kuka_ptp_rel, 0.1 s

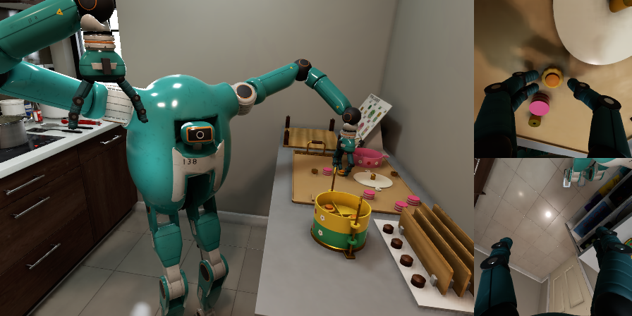R joints 109 95 -56 119 129 -113 -31, 289 -301 356, 0 0 -100, 0 100 0, 126, tips 0 -75 146, 12 74 147, -12 74 147. L joints 56 115 -82 99 -69 55 -29, 280 606 32, 0 -1 -100, 94 -35 0, 45, tips 0 32 145, 12 -30 146, -12 -30 147. Torso joints 480. Base. Camera 984 -420 519, -77 52 -36, 55 83 3

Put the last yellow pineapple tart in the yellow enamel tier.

R: PTP_REL {A1 0.01, A2 -0.08, A3 -0.02, A4 -0.03, A5 -0.02, A6 -0.01, A7 0.04}
L: PTP_REL {A1 -0.07, A2 -0.36, A3 -0.07, A4 -0.40, A5 0.11, A6 -0.01, A7 -0.66}
L: GRIP(45.0)
